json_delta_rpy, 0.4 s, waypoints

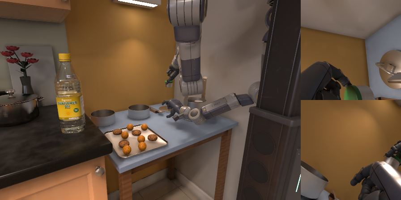R 508 68 72, 80 19 -57, 56 14 82, 46, tips 15 5 124, 15 88 126, 6 44 74, -10 40 66, -22 39 59. L 606 3 229, 36 42 -83, -76 65 0, 31, tips 15 -15 124, 15 -76 125, 6 -45 63, -10 -43 56, -22 -42 51. Base. Camera -395 501 403, 91 -33 -26, -35 -94 0

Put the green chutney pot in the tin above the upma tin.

{"right": {"position": {"x": -0.2, "y": -0.2, "z": 0.1}, "thumb": {"thumb_x": 0.0, "thumb_y": 0.1, "thumb_z": 0.0}, "index": {"index_x": 0.0, "index_y": -0.2, "index_z": 0.0}, "middle": {"middle_x": 0.0, "middle_y": -0.2, "middle_z": -0.1}, "ring": {"ring_x": 0.0, "ring_y": 0.0, "ring_z": -0.4}, "little": {"little_x": 0.2, "little_y": 0.0, "little_z": 0.0}}, "left": {"position": {"x": -38.6, "y": -89.1, "z": -1.7}, "rotation": {"roll": -0.3, "pitch": -0.1, "yaw": -4.1}, "grip": 0.16, "thumb": {"thumb_x": 0.7, "thumb_y": -8.4, "thumb_z": -0.7}, "index": {"index_x": 0.6, "index_y": 8.3, "index_z": -0.9}, "middle": {"middle_x": 0.0, "middle_y": 0.0, "middle_z": -0.1}, "ring": {"ring_x": -0.1, "ring_y": -0.3, "ring_z": -0.2}, "little": {"little_x": 0.6, "little_y": 0.6, "little_z": 0.1}}, "base": {"forward": -0.2, "left": 0.0, "turn_left": 0.0}}
